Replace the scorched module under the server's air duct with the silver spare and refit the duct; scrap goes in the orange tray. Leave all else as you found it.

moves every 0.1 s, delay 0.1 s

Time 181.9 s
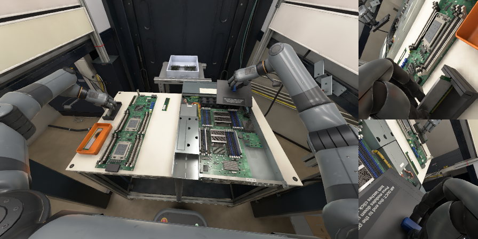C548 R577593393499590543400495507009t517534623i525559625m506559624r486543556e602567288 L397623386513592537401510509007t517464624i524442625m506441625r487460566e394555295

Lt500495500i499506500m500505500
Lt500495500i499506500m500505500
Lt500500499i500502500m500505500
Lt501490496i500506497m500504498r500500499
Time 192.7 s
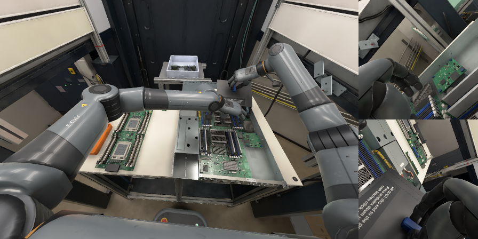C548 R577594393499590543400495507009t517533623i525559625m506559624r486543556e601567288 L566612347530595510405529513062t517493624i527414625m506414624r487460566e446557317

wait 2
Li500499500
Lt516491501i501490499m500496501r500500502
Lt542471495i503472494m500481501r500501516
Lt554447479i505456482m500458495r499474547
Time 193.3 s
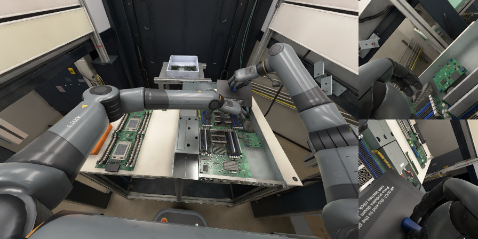C548 R577594393499590543400495507009t517533623i525559625m506559624r486543556e601567288 L566612347530595510405529513062t526489625i528408624m506411625r487460568e446557317

Lt538430461i505458477m500449485r494424545
Lt499429455i503476483m500460482r492403516
Li501490491m500479486r493425487
Lt486480488i501495494m500490491
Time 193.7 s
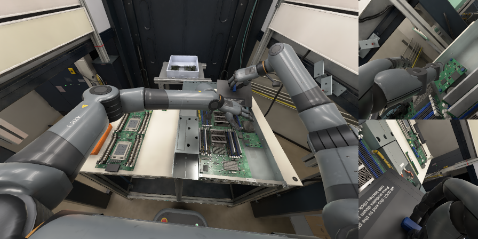C548 R577594393499590543400495507009t517533623i525559625m506559624r486543556e601567288 L566612347530595510405529513033t572409581i533363603m506357611r481378614e446557317

Lt496499501i498515510m500503502r499489490
Lt500512512i493566515m500549519r502521513
Lt493522520i492594485m500597500r507576513
Lt479529522i494575453m500595459r509600476
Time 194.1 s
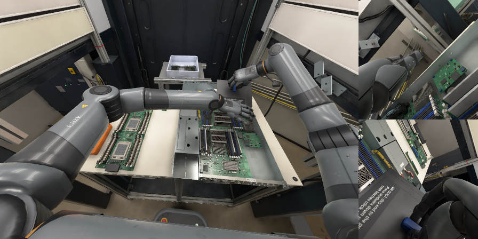C548 R577594393499590543400495507009t517533623i525559625m506559624r486543556e601567288 L566612347530595510405529513000t564407583i528404618m506382623r480373610e446557317

Lt477522515m500557444r505574443
Lt484517508i500505477
Lt491513501i500500493m500502487
Lt493511499i500500495m500500493r500499493
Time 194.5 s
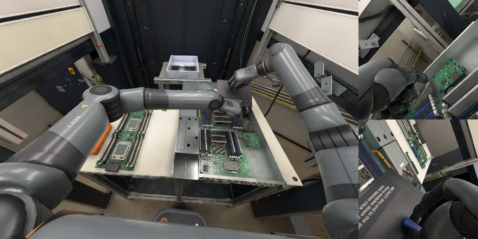C548 R577594393499590543400495507009t517533623i525559625m506559624r486543556e601567288 L566612347530595510405529513000t545424605i525457571m506460571r487463563e446557317

L500502500t495514498m500499495
L500511499t499526510i501495490m500499496
L500521499t500523514i501493491
L500525500t501517510e504511498
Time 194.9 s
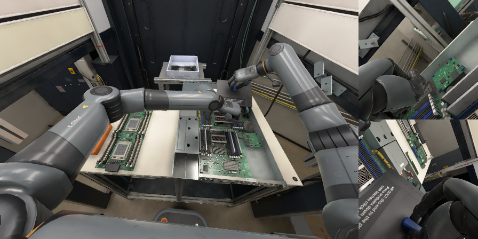C548 R577594393499590543400495507009t517533623i525559625m506559624r486543556e601567288 L566615347530595510405529513000t540418589i524465575m506460565r487462559e447560317

L499524500t500515508i501492492e503509498
L498519500t500514507i501491493
L498515499t500511505
L497511500t499507503
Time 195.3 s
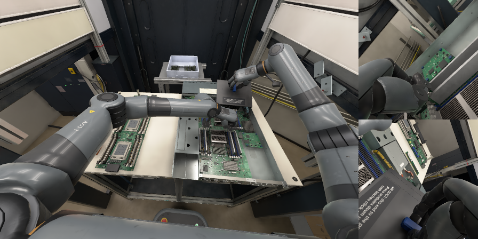C548 R577594393499590543400495507009t517533623i525559625m506559624r486543556e601567288 L566625347530595510405529513000t542432596i525458569m506460564r487462559e448564316

L497511500t500504501i500498498
L496513500t500505504
L496516501t500506506
R501501501 L497519501t499505506
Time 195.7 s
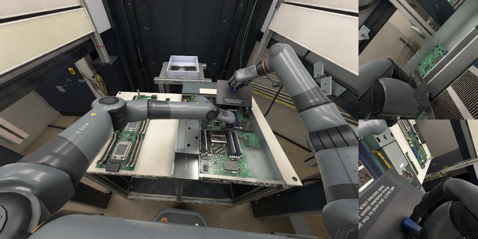C548 R577593393499590543400495507009t517533623i525559625m506559624r486543556e602568289 L565627348531595510405530513000t540432592i525455566m506460564r487462559e448566316

L497521501t498507508
L498520501t498508511
Lt498509514i500500499
Lt497511515i500499498
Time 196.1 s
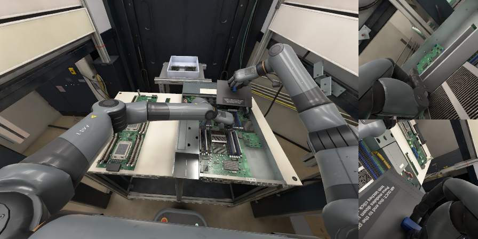C548 R578593393499590543400495507009t517533623i525559625m506559624r486543556e602568289 L565628348532594509406531513000t539431590i525455566m506460564r487462559e448568316

Lt497512517
Lt497513518i500499497
Lt496514519i500499497
L499522503t496515520i500498496
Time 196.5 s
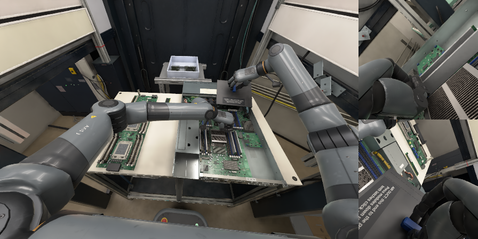C548 R578593393499590543400495507009t517533623i525559625m506559624r486543556e602568289 L565628348533594509406532513000t538430592i525453565m506460564r487462559e448568316

L499524503t496517521i500498496
L499527503t496518522
L498529503i500499497
Lt496519522
